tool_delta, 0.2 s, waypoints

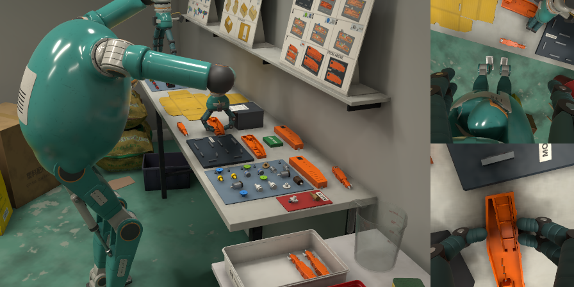R 3 657 1664, 2 100 -1, -99 1 -14, 37, tips 0 -28 130, 12 26 131, -12 27 131. L -193 350 1699, 0 100 0, 50 0 -87, 126, tips 0 75 145, 12 -74 147, -12 -74 147. Base. Camera 661, -1 39 92, 100 2 0

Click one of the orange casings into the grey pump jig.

R500500496499500500484t500503498i500497499m500496498 L500500500
